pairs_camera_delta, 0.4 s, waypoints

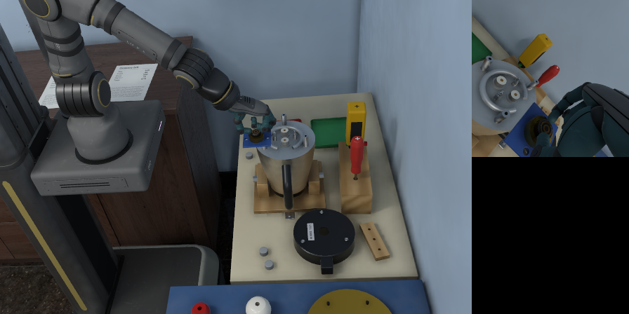R 46 -51 1093, 12 73 67, 99 -6 -11, 9, tips 15 23 91, 15 52 92, 6 38 53. Base. Camera 952, -13 -73 -67

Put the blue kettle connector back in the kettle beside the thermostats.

position x=+60 y=-36 z=+47 rotation rx=-0.2 ry=-0.1 rz=-0.3 grip=-9 thumb thumb_x=+1 thumb_y=+10 thumb_z=-4 index index_x=+2 index_y=-10 index_z=-5 middle middle_x=+0 middle_y=+0 middle_z=+0
